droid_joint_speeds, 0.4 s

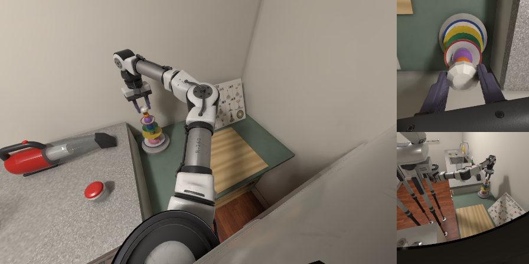R joints 40 104 -89 71 103 -96 20, 851 -40 284, 0 0 -100, -20 98 0, 42. Torso joints 672. Base. Head -27 46. Camera 241 -37 684, 61 -31 -72, -46 -89 0

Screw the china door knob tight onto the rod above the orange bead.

[0.00, 0.08, -0.12, 0.00, 0.12, 0.08, 2.06, 0.71, 0.002, 0.000, 0.000, 0.000, 0.00, 0.00]
